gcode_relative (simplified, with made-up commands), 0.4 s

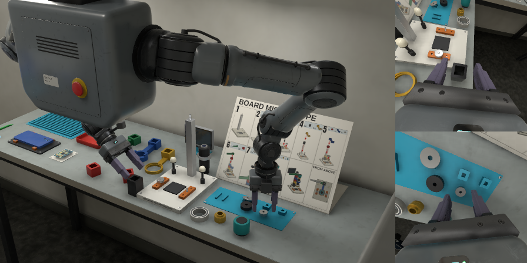R 357 -315 36, 0 0 -100, 51 -86 0, 48. L 250 122 88, -2 -79 -62, -100 3 0, 62. Base. Camera -789 -844 914, 74 50 -44, 55 -83 -2

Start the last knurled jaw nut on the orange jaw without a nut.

T1 G91 G1 X0.5 Y0.8 Z-6.9
